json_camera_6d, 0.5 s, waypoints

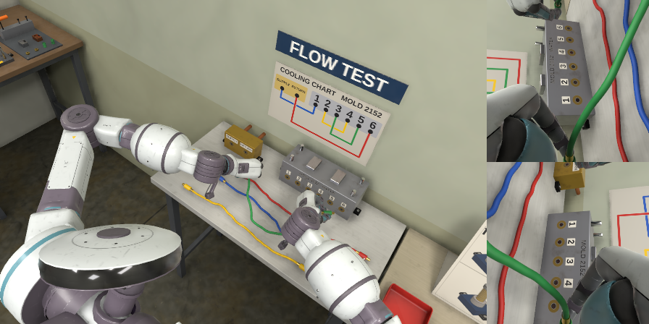R 270 168 1204, 70 31 65, -22 -77 60, 1, tips 20 43 153, 24 73 155, 9 56 79. L 20 13 1318, 5 -14 99, -100 -6 4, 0, tips 19 -45 152, 24 -75 155, 9 -56 79. Base. Camera 1080, 7 -67 -74
{"right": {"position": [0.270, 0.168, 1.204], "rotation": [-0.679, 0.565, 0.469, -0.221, -0.766, 0.603], "gripper": 0.001, "thumb": [0.020, 0.043, 0.153], "index": [0.024, 0.073, 0.155], "middle": [0.009, 0.056, 0.079]}, "left": {"position": [0.020, 0.013, 1.318], "rotation": [-0.053, 0.989, 0.138, -0.997, -0.059, 0.042], "gripper": 0.000, "thumb": [0.019, -0.045, 0.152], "index": [0.024, -0.075, 0.155], "middle": [0.009, -0.056, 0.079]}, "base": [0.000, 0.000, 0.000]}

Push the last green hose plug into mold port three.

{"right": {"position": [0.293, 0.181, 1.201], "rotation": [-0.594, 0.706, 0.385, -0.528, -0.703, 0.476], "gripper": 0.000, "thumb": [0.023, 0.063, 0.146], "index": [0.027, 0.054, 0.148], "middle": [0.009, 0.056, 0.079]}, "left": {"position": [0.123, 0.075, 1.286], "rotation": [-0.218, 0.947, 0.236, -0.915, -0.283, 0.287], "gripper": 0.000, "thumb": [0.024, -0.063, 0.146], "index": [0.027, -0.057, 0.149], "middle": [0.009, -0.056, 0.079]}, "base": [0.000, 0.000, 0.000]}
